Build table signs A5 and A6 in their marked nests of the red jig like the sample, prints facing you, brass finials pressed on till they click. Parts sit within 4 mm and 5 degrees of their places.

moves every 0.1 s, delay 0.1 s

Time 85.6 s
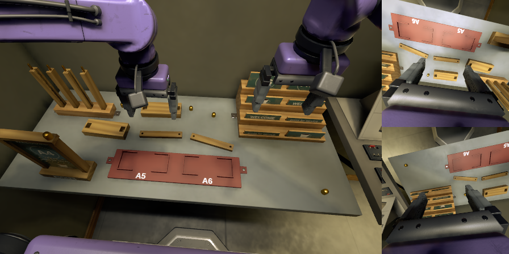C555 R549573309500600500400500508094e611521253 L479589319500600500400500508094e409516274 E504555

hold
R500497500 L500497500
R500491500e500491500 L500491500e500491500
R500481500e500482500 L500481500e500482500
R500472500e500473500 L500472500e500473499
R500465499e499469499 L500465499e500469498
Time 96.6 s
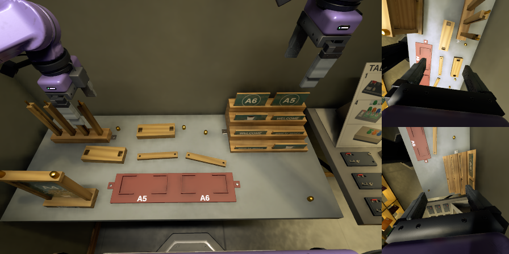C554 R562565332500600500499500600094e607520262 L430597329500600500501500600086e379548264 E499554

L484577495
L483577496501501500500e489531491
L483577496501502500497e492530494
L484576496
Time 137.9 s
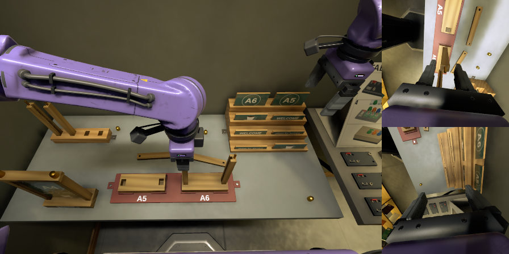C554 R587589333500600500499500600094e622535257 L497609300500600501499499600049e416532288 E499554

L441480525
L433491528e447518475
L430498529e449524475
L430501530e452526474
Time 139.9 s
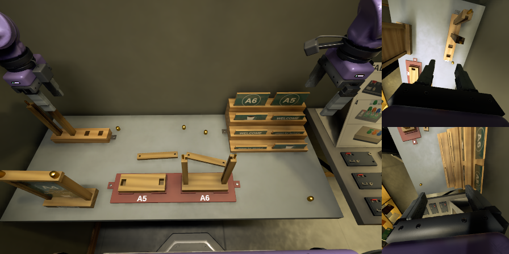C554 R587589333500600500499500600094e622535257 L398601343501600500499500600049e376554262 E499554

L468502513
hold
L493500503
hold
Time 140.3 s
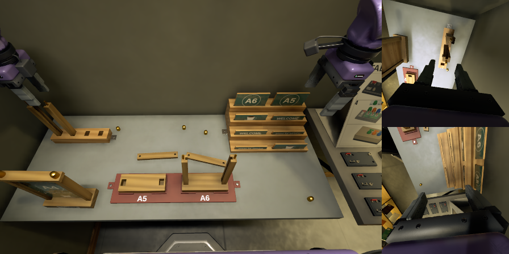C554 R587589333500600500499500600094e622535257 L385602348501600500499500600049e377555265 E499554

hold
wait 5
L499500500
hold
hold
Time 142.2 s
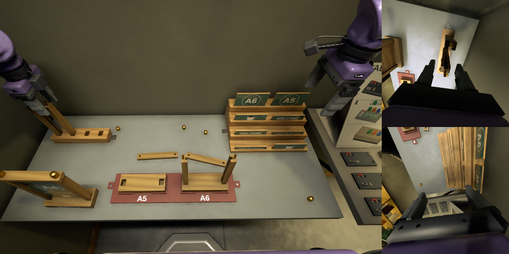C554 R587589333500600500499500600094e622535257 L385616349500600500499500600049e377558265 E499554

L500515500
hold
hold
hold
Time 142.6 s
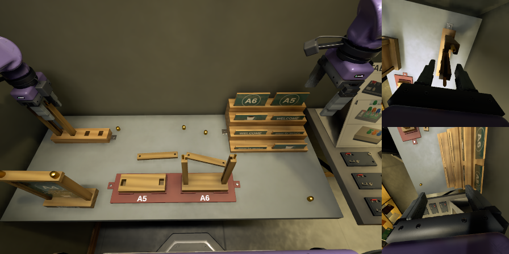C554 R587589333500600500499500600094e622535257 L385621349500600500499500600049e377560265 E499554

L500500499500500500460
L500500499500500500460
L500500500500500500465
L500500500
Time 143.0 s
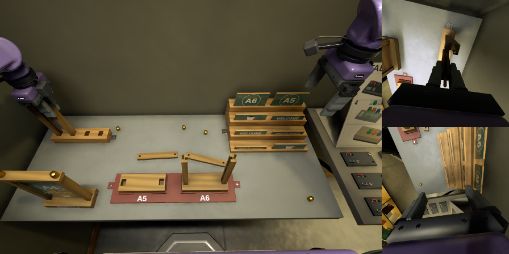C554 R587589333500600500499500600094e622535257 L385621349500600500499500600021e377560265 E499554

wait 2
L501485500
L500470500
L500454500
L503447498e502488499
L518455492499500499500e501489497
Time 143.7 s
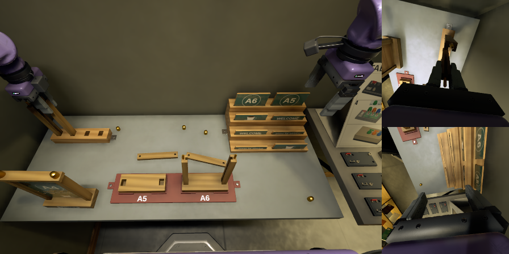C554 R587589333500600500499500600094e622535257 L385614348500600500499500600021e377558265 E499554

L535469484
L552486476498500498500
L563497471498500497500
L569503469497500496500
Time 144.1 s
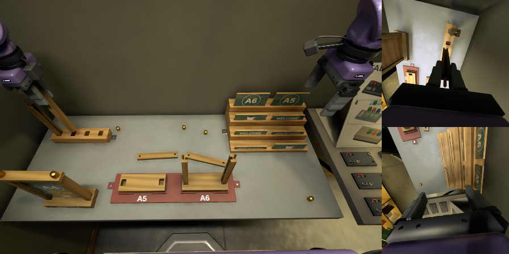C554 R587589333500600500499500600094e622535257 L393603345500600500499500600021e377555263 E499554

L571505468497500496500
L572505468497500496500e501498501
L572506467497500496500
L572506467497500496500
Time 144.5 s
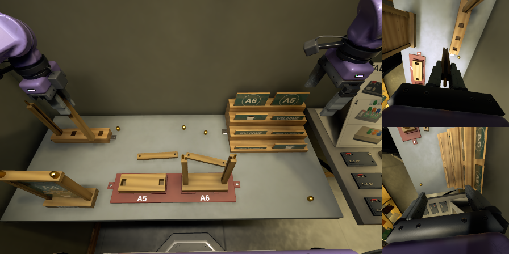C554 R587589333500600500499500600094e622535257 L413604336504600497499503600021e376554261 E499554

L571506467497500496500
L572505467497500496500
L572506467497500496500
L572506467497500496500e516489521
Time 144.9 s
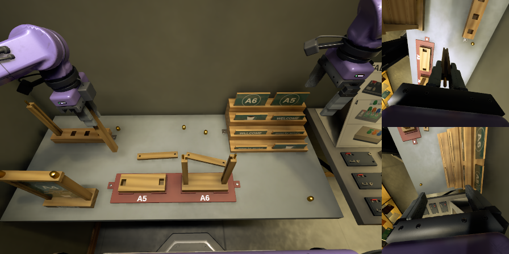C554 R587589333500600500499500600094e622535257 L435605326507600495499505600021e378551264 E499554

L571506467497500496500
L570506467497500496500
L567507468498500496500
L555510470498500496500
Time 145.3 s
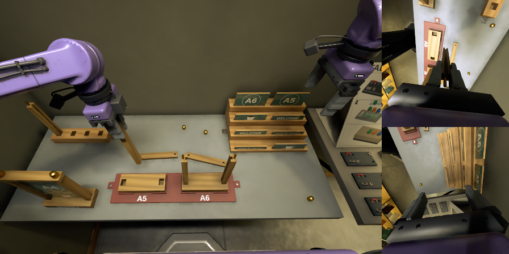C554 R587589333500600500499500600094e622535257 L456607317510599492499508600021e383547271 E499554

L540513474
L523512482e507503510
hold
L504504496
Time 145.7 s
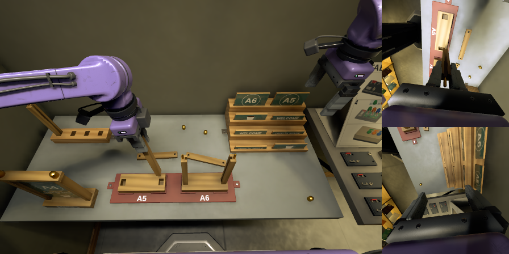C554 R586589333500600500499500600094e622535257 L470610308513599490500510600021e389545276 E499554

hold
hold
hold
L501502492
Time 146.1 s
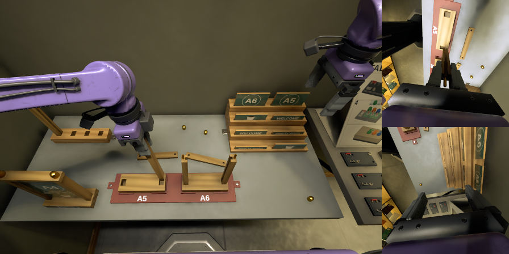C554 R587589333500600500499500600094e622535257 L472611307514599490500510599021e389546277 E499554

L500504487
L500504484
L500503487
L500504492
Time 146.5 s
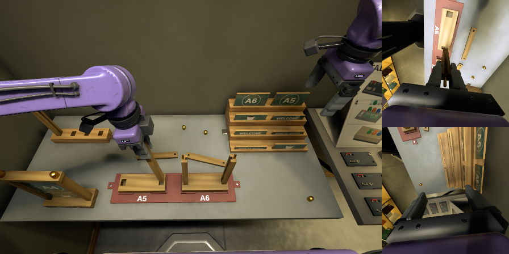C554 R587589333500600500499500600094e622535257 L472612305514599490500510599021e388546276 E499554

L500505496
L499505500
L498503501
L498501502
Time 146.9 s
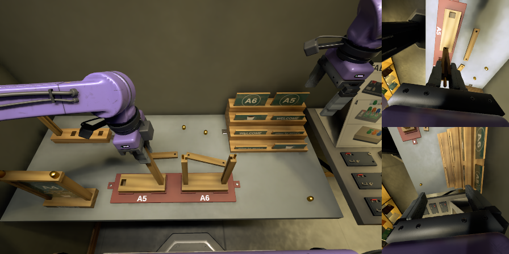C554 R587589333500600500499500600094e622535257 L472613303514599490500510600021e388546276 E499554

L498501502
L500501500501500501500
L503502498502500502500
L507503495504500505500
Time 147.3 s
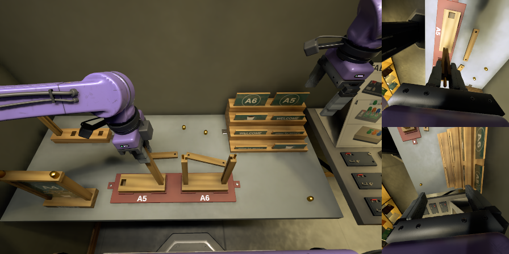C554 R587589333500600500499500600094e622535257 L471614303514599490500510599021e388546276 E499554

L510503493505500507500
L509502493504500506500
L506501495503500504500
L503501498
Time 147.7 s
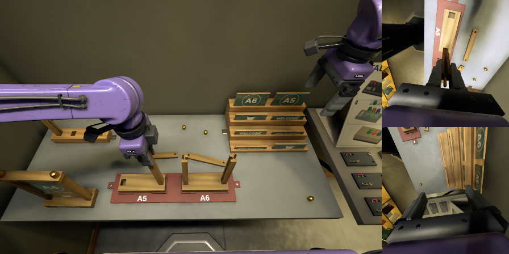C554 R587589333500600500499500600094e622535257 L474615302508600494499506600021e391543278 E499554

hold
hold
hold
L504501497502500503500
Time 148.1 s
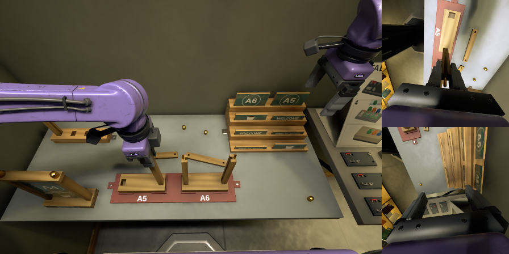C554 R587589333500600500499500600094e622535257 L474615301507600496499505600021e393542279 E499554

L508504494503500505500
L509508494504500506500
L507512495
L504511497502500502500
